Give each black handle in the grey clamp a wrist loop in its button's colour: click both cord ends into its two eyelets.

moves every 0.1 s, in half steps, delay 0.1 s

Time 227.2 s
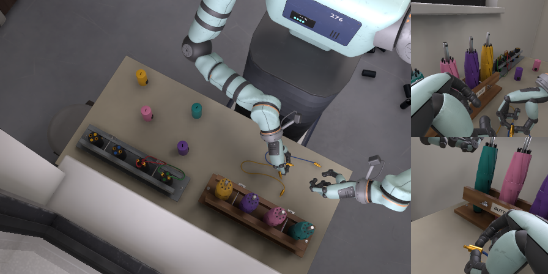C573 R565808326552583481478492403000t515529590i516546591m506537554e498784410 L581781311462571560585500553008t515475590i515446591m505464562e680755335

R415454545496500522500t501506498i501495497
R413456544496500522500i501494497e430468535
R411460545498500522500e428460536
R408462544498500522500e431454541
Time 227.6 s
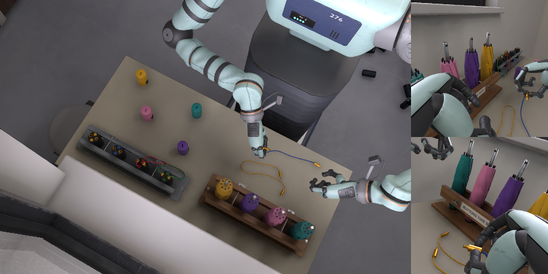C573 R546798335538590478480485403000t515529590i517546592m506538553e483779418 L581781311462571560585500553008t515475590i515446591m505464562e680755335

R408466544498500522500
R407470543498500522500
R404472542498500522500
R404474542500500521500
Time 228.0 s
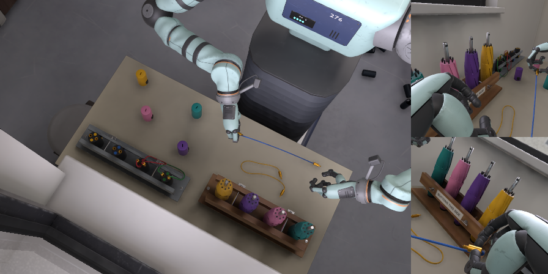C573 R525792344523594476483480404000t515529590i517546592m506538553e469768429 L581781311462571560585500553008t515475590i515446591m505464562e680755335

R406476541500500521500
R407480538500500521500e456416562
R404482537501500522500
R403484536501498522500t501505498i500495497
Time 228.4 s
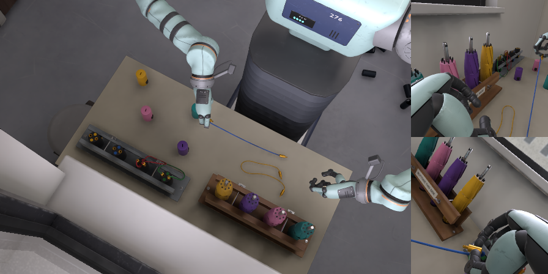C573 R503787353508597476486477404000t515529591i517546592m506538553e458752443 L581781311463571560585500553008t515475590i515446591m505464562e680755335

R404486533500498521500t501504499i499496498
R403488531500500521500t501505498
R401492532501500522500i500495498 L482500509500498500500
R401494530502500521500t501506497i501494497 L446506522
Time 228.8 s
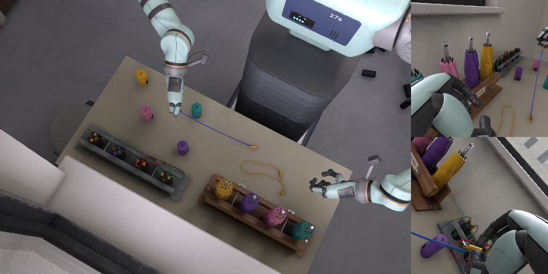C573 R481785360492597476491475404000t515529591i516546592m506538553e454733457 L581781312462571560585500553008t515475590i515446591m505464562e680755335

R400498526502498521500i501494496 L424512531500496500500
R399500522501498522500 L420514533500494500500
R398502520502498524500 L420514533500494500500
R399506515504498525500 L422516532498494501500e439540492
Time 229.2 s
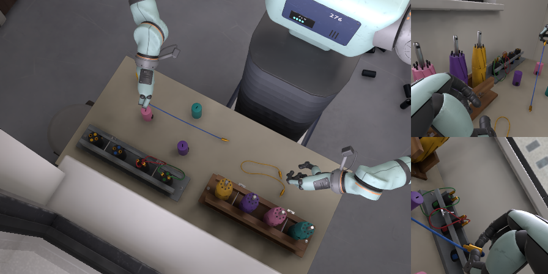C573 R457785365477594476497475403000t516529591i516546592m506538553e455719464 L564785318461571559583499556008t515475590i515446591m505464562e671760331

R402510507504496525500 L424516531498492501500e436544500
R403512497503494528500 L424518531501492502500
R414516482506494528500 L422520532501492502500
R428522466507492530500 L421520531498490501500
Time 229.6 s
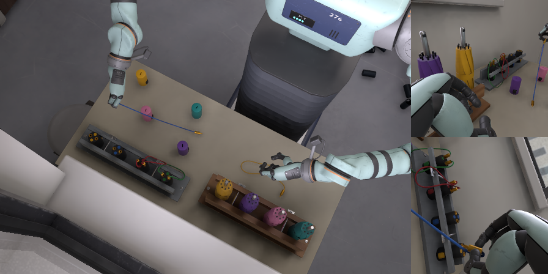C573 R434788366459589478506479402000t516529591i516546592m506538553e455718463 L546789325457570557580500560008t515475590i515446591m505464562e657769330

R450524445507490530500 L420520529498488501500
R482524424508488528500 L420520529498488501500
R514518411509486525500 L419522527500490500500
R540514409507486521500e497544422 L420520524500488500500
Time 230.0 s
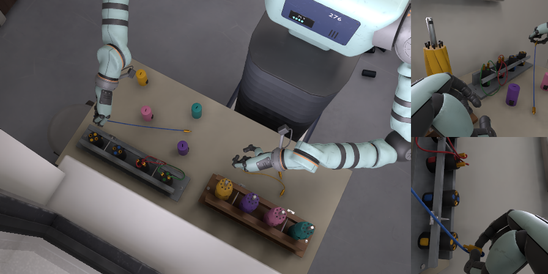C573 R425794352443580479518487403000t516529591i516546592m506538553e452728452 L527794331453570553575500566008t515475590i515446591m505464562e640777333

R551514421505486518500 L424516523498488501500
R549514440504486516500 L428514518498488501500
R535512463503490510500t501505498i501495497 L448508514500490500500
R517504484t501503499i501497498 L479502507500494500500
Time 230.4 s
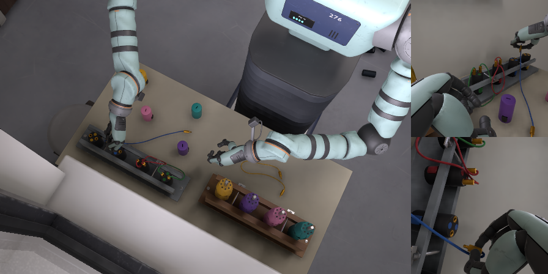C573 R434798336436573476529494405000t516529591i516546592m506538553e453737438 L510799335449570550570500572008t515475590i515446591m505464562e623782339

Rm500500501
R505496502m500499502
Rt500503499
R503496501m500499502
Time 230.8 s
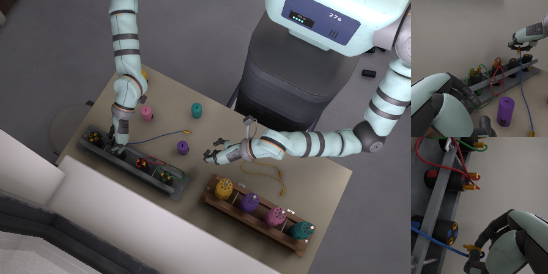C573 R435798335436573475530494405000t516529591i516546592m506537554e453739436 L509799336448570549568500573008t515475590i515446591m505464562e620782341

hold
R504496500 L505496497
hold
hold
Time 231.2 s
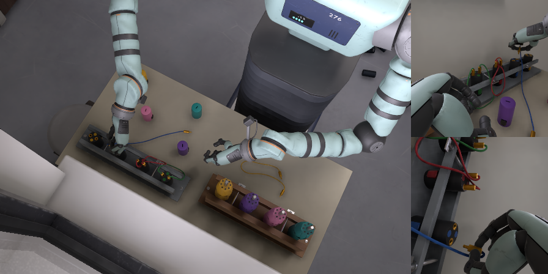C573 R435798335436573475530494405000t516529591i516546592m506537556e453739436 L509799335448570549568500573008t515475590i515446591m505464562e620782341

hold
R507508501501500511500 L503498501
R509518500502500517500
R506516499501500511500
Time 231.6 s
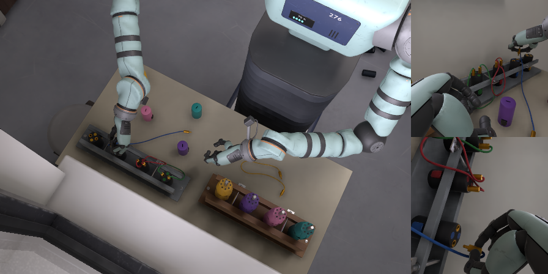C573 R436800335432570476531496405000t516529591i516546592m506537556e454740435 L509799335448570548568500573008t515475590i515446591m505464562e621782341

R504512500500502504500
R503506501501514502500
R503502501500526500500
R502500499500530500500
